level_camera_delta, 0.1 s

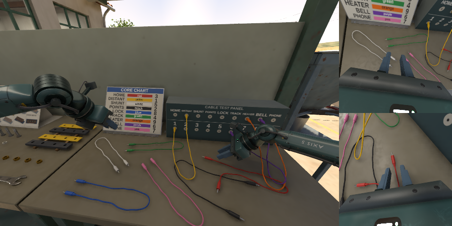R 239 413 419, -57 76 30, 45 -2 89, 26. L -226 239 387, 18 79 58, 96 -1 -29, 26. Base. Camera 466, 0 43 90, 100 0 0

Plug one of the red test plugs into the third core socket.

R483500507498499500500
